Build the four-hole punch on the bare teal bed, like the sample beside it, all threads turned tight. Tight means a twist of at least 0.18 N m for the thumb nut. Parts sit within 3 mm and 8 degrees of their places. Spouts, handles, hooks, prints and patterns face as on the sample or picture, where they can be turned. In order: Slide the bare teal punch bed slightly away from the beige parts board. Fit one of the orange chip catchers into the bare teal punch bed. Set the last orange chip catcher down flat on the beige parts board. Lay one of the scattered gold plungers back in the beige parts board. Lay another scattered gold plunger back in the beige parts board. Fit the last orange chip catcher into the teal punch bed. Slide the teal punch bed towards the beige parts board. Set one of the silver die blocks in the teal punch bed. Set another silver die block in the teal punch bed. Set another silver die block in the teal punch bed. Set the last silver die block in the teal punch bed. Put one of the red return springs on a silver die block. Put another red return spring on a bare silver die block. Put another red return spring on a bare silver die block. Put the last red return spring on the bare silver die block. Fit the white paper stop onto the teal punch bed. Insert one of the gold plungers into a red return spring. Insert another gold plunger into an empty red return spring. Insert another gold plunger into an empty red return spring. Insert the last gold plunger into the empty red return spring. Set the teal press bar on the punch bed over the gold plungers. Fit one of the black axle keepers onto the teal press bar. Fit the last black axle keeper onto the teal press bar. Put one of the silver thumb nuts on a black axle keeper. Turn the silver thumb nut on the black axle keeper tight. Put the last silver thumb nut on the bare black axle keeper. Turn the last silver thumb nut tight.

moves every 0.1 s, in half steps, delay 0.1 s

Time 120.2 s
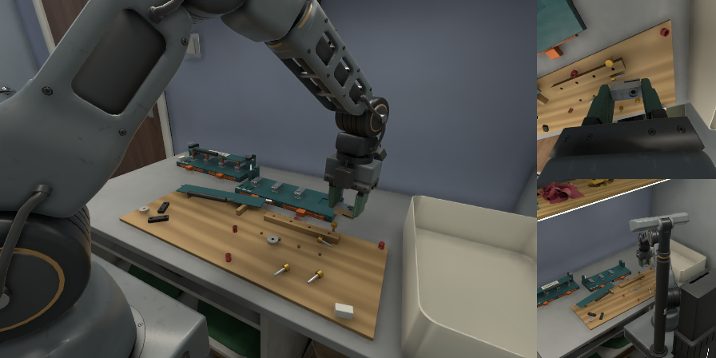C524 R544567366500600499571499430044e482476323

R501488582502564501500
R500490584500566500500
R500492584500566500500
R501494582501566498500
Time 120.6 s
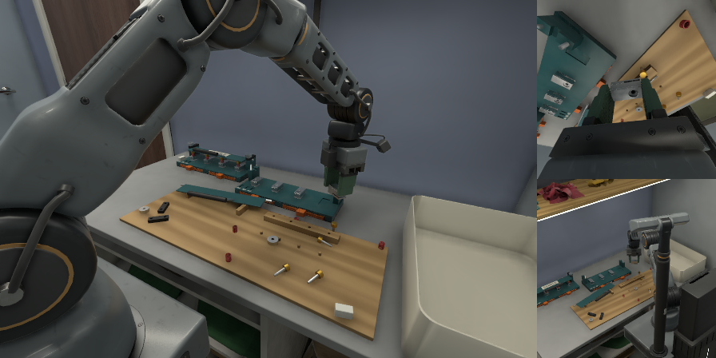C524 R544565385500600499530499405044e484482332

R501496582501566498500
R500504584500566500500
R499518578502564501500
R501548554503564500500
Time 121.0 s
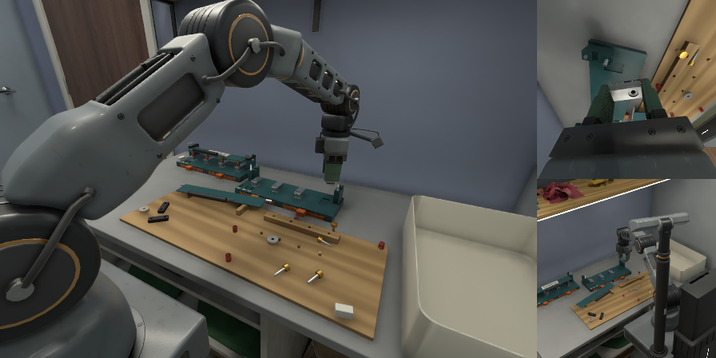C524 R544565403500600499481499402044e486493342

R500574528501562498500
R501576508500538500500
R502560501
R501532498
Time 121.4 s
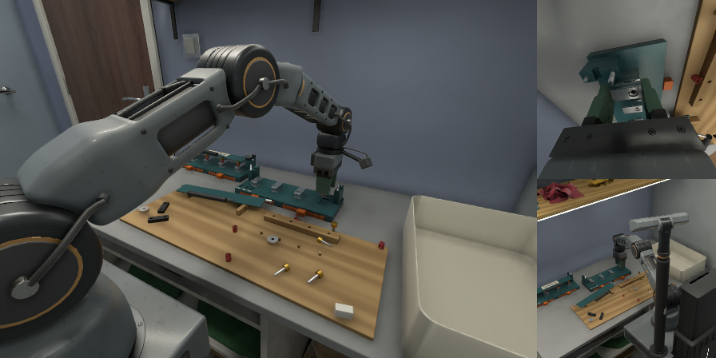C524 R544580408500600499448499414044e489503349

hold
hold
hold
R500504500
R501508498
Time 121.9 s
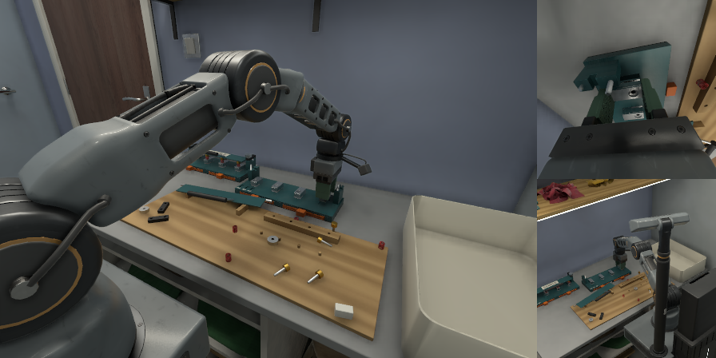C524 R544582408500600500448500414044e490505349

R501508498
R500508500
R498510499
R500512500
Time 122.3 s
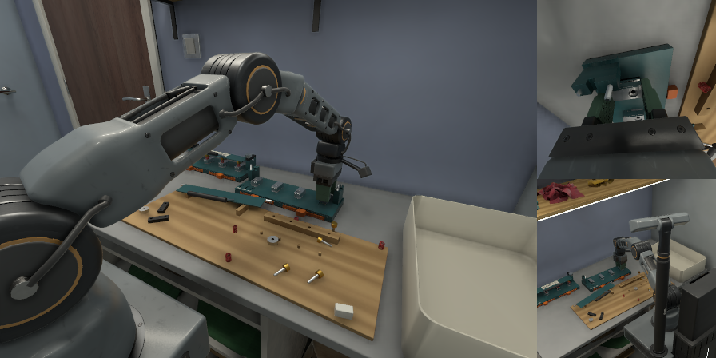C524 R544585408500600500449500414044e490506350

R500514500
R500518500
R500524500
R500530500
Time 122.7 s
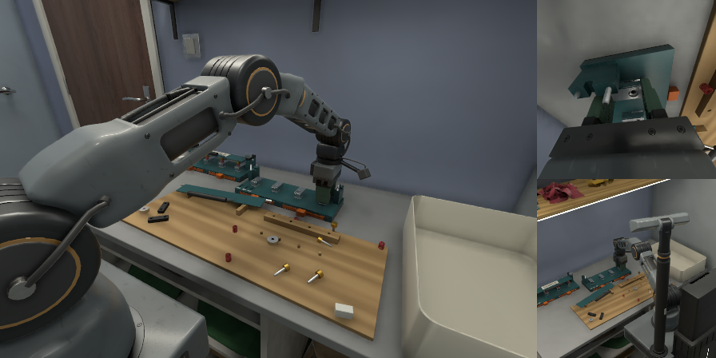C524 R544585408500600500449500414044e490506350

R500536500
R500542500
R500542500
hold
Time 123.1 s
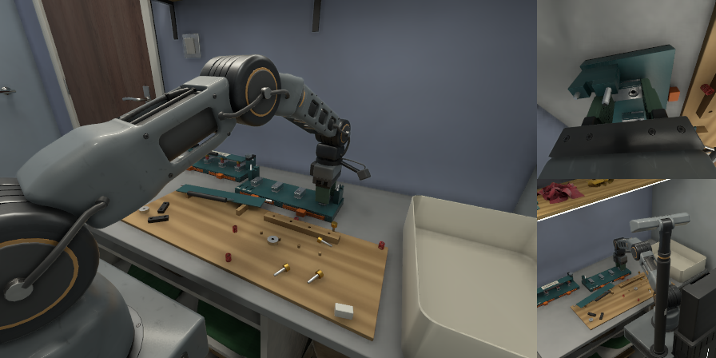C524 R544586408501600501449501414044e490507350

hold
R500520500
R498504499
R498498499
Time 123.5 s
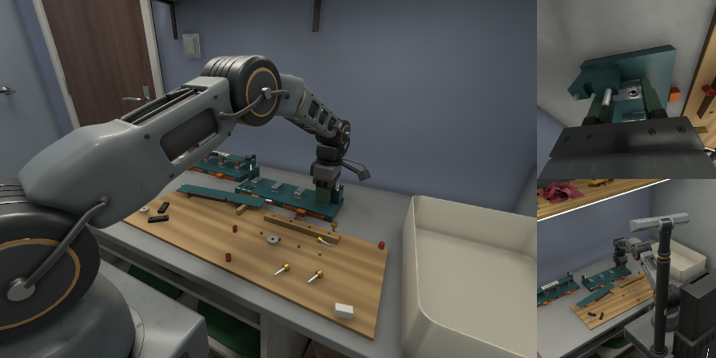C524 R544586408501600500449501414044e490507350

R500496500
hold
R500494500
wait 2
R500498500500500500500
hold
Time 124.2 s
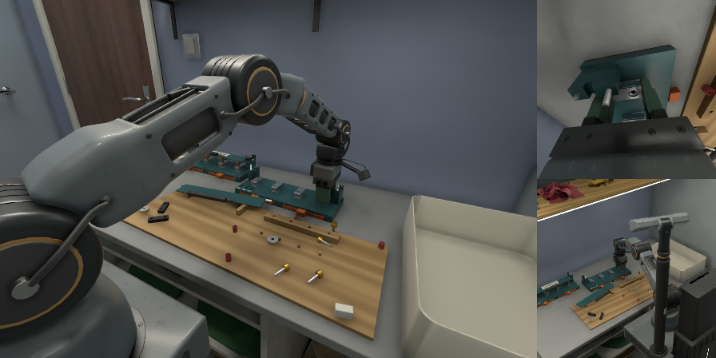C524 R544586408500600500449500414044e490506350

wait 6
R500500500500500500510
R500500500500500500506
hold
hold
hold
hold
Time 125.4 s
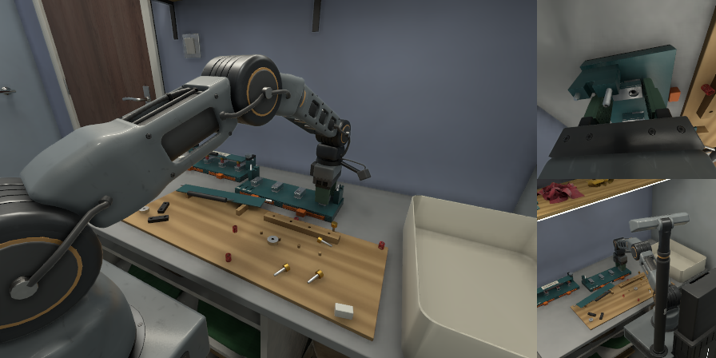C524 R544586408500600500449500414050e490506350

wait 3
R500496500
R498474499
R498450499
R495426496
R485418490500500500473
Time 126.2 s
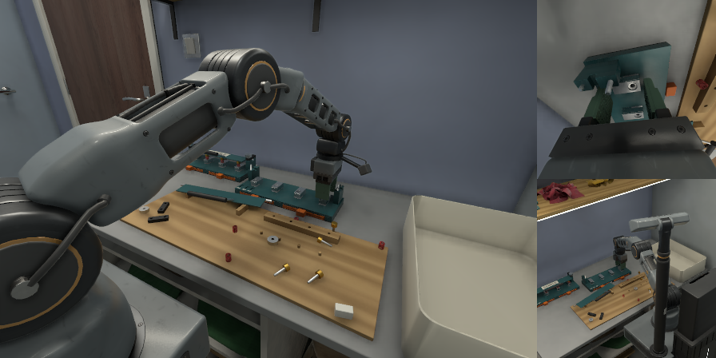C524 R544580408500600500449500414050e489504349

R456436475500502500500
R429466461
R416494454
R412506451
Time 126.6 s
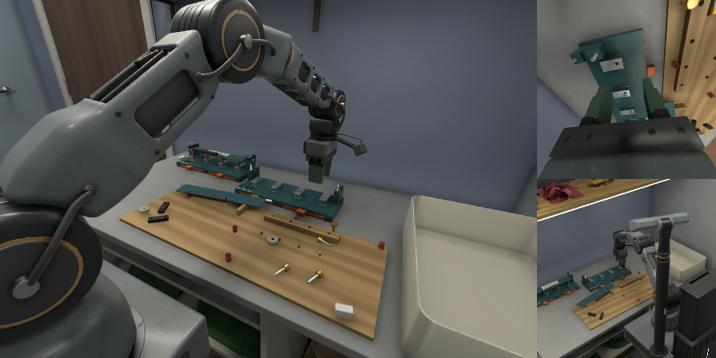C524 R535567403501600500448501415044e482489343

R412512451
R413514452
R413516452
R415518453
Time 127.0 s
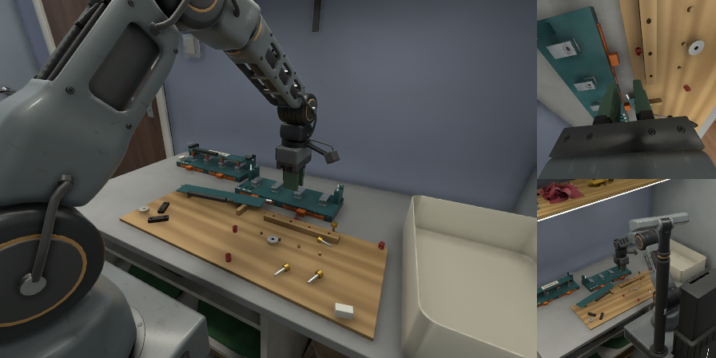C524 R516570393501600500448501415023e471476335

R415520453
R413522452
R415524453
R421526455
